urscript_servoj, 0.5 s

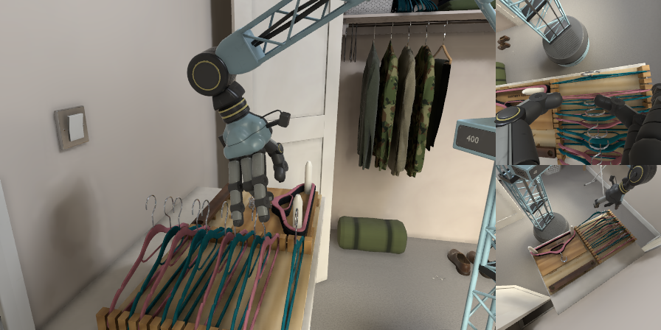R joints -25 58 -48 83 35 85 -79, 714 -32 266, -44 6 -90, 60 76 -25, 54, tips 0 -39 162, 30 124 157, 0 38 165, -30 125 157. Torso joints 635. Base. Camera 948 653 541, -23 -93 -30, -97 25 -1
servoj([-0.4342, 1.0135, -0.8446, 1.4423, 0.6166, 1.4790, -1.3747])
rq_move(165)
set_thumb([0.000, -0.039, 0.162])
set_index([0.030, 0.124, 0.157])
set_middle([0.000, 0.038, 0.165])
set_ring([-0.030, 0.125, 0.157])
set_torso([0.635])
set_base([0.000, 0.000, 0.0000])

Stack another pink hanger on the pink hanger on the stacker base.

servoj([-0.4569, 1.0369, -0.8092, 1.4059, 0.5646, 1.4966, -1.4433])
set_middle([0.000, 0.037, 0.164])
